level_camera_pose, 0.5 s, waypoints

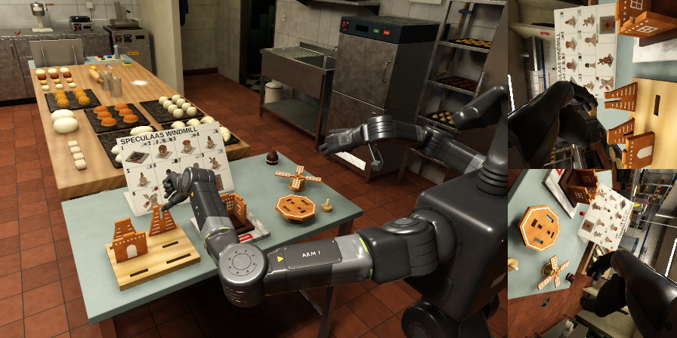R 301 513 1086, 11 58 81, -99 17 1, 38, tips 15 20 124, 24 73 125, 7 73 125, -10 40 66, -21 39 60. L -239 615 890, -68 73 6, -5 4 -100, 40, tips 15 -20 125, 24 -74 126, 6 -74 126, -10 -40 66, -21 -39 59. Base. Camera 812, 2 48 88, 100 -4 0
R575628522511558581401517501038t500500500i500500500m500500500r500500500l500500500 L440654473432573506495504400040t500500500i500500500m500500500r500500500l500500500 B500500500

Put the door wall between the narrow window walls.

R575628522511558581401517501037t500500501 L418661462439574471544501410040
